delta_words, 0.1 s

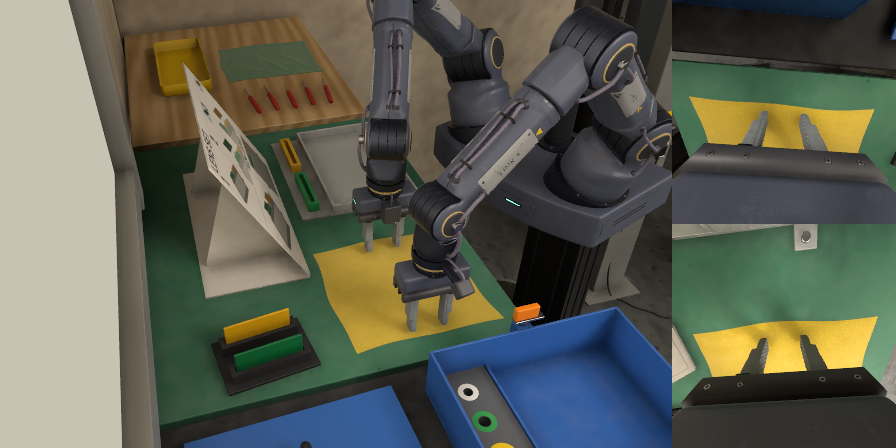R 80 765 943, -1 100 0, 96 1 27, 46. L 142 766 738, 0 100 0, -96 0 -28, 45. Base. Camera 783, -1 61 79, 100 1 0

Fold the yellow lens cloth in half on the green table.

R down 4 L down 3
